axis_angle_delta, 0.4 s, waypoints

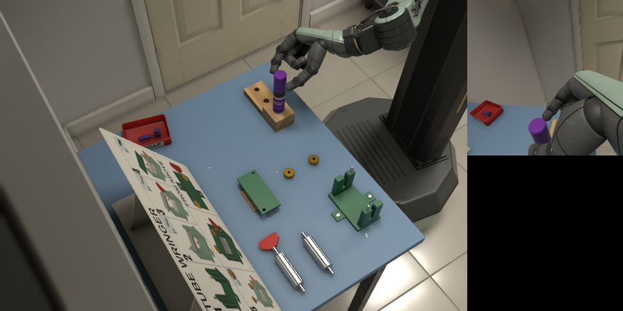R 531 147 156, 72 12 -68, 14 -99 -2, 25, tips 20 25 148, 20 87 150, 8 52 88, -13 48 79. Base. Camera 900 868 1036, -17 -53 -83, -93 37 -4

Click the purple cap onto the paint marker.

position: -3.8 -0.6 5.0; gripper: 2.5; thumb: 0.0 0.0 0.0; index: 0.0 0.0 -0.1; middle: 0.0 0.1 0.1; ring: 0.0 0.0 0.1
base: 0.0 0.0 0.0
